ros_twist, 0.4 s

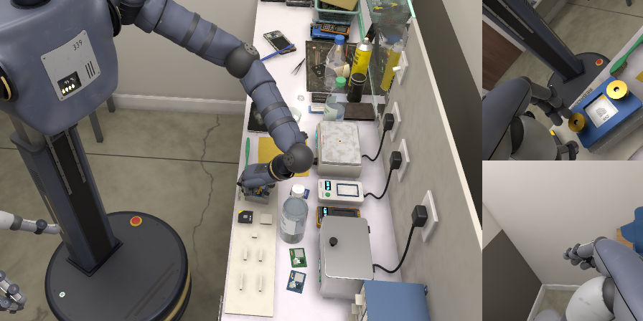R 460 -372 499, 76 36 -54, 45 -89 3, 96, tips 15 -12 123, 21 106 124, 4 106 125, -13 107 122, -28 104 102. L 472 215 62, 0 0 -100, 97 22 0, 27, tips 14 -26 124, 24 -69 125, 6 -68 125, -10 -41 65, -22 -39 59. Base. Camera 896 -499 1097, -38 56 -74, 83 56 1

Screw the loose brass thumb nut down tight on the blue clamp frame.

right_twist: {linear: {x: 0.000, y: 0.000, z: 0.000}, angular: {x: 0.00, y: 0.00, z: 0.00}}
right_gripper: {position: 0.096}
right_thumb: {thumb_x: 0.000, thumb_y: 0.000, thumb_z: 0.000}
right_index: {index_x: 0.000, index_y: 0.000, index_z: 0.000}
right_middle: {middle_x: 0.000, middle_y: 0.000, middle_z: 0.000}
right_ring: {ring_x: 0.000, ring_y: 0.000, ring_z: 0.000}
right_little: {little_x: 0.000, little_y: 0.000, little_z: 0.000}
left_twist: {linear: {x: 0.000, y: 0.000, z: 0.062}, angular: {x: 0.00, y: 0.00, z: 0.00}}
left_gripper: {position: 0.027}
left_thumb: {thumb_x: 0.000, thumb_y: 0.000, thumb_z: 0.000}
left_index: {index_x: 0.000, index_y: 0.000, index_z: 0.000}
left_middle: {middle_x: 0.000, middle_y: 0.000, middle_z: 0.000}
left_ring: {ring_x: 0.000, ring_y: 0.000, ring_z: 0.000}
left_little: {little_x: 0.000, little_y: 0.000, little_z: 0.000}
cmd_vel: {linear: {x: 0.000, y: 0.000}, angular: {z: 0.000}}
